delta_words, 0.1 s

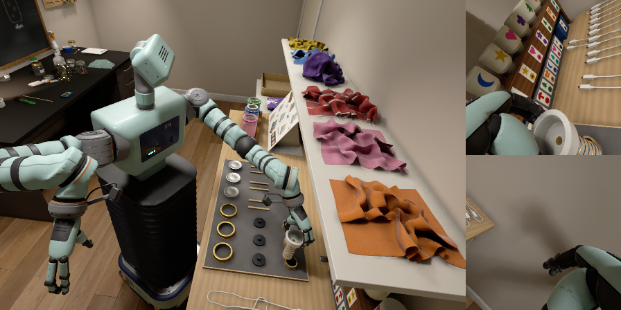R -284 531 290, 0 100 0, -9 0 -100, 81, tips 13 -10 103, 18 89 104, 3 90 105. L 250 694 503, -2 100 3, -68 -3 74, 53, tips 13 -7 105, 20 -74 106, 5 -72 105. Base. Camera 852, 4 61 79, 100 -7 0

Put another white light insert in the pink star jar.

R right 0 tipaway 0 L left 28 up 19 away 39 tipaway 2 cw 4 tipleft 1 close 15t500492500i499505500m500504500 B500500500
